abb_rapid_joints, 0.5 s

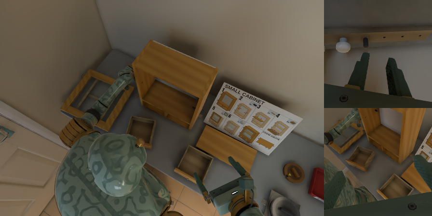R joints 82 78 -12 131 -76 98 -26, 277 -223 551, 37 73 -58, 91 -42 5, 110. L joints 19 30 2 95 35 -81 27, 561 466 97, 63 28 -73, -14 96 25, 28. Torso joints 358. Base. Camera 110 -162 1181, 31 28 -91, 67 -74 -1
T_ROB_R: MoveAbsJ [82.5,78.2,-11.9,130.6,-76.4,98.4,-26.0], vmax, fine, tool0;
T_ROB_R: g_MoveTo 110.0;
T_ROB_L: MoveAbsJ [19.4,29.7,1.7,94.7,35.0,-81.3,27.4], vmax, fine, tool0;
T_ROB_L: g_MoveTo 28.2;
Set_torso [358.1];
Set_base [0.0,0.0,0.0];

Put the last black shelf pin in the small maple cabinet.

T_ROB_R: MoveAbsJ [82.4,78.2,-11.8,130.6,-76.3,98.4,-26.1], vmax, fine, tool0;
T_ROB_L: MoveAbsJ [30.6,28.7,0.8,73.7,46.9,-72.2,18.5], vmax, fine, tool0;
Set_base [0.0,0.1,0.0];
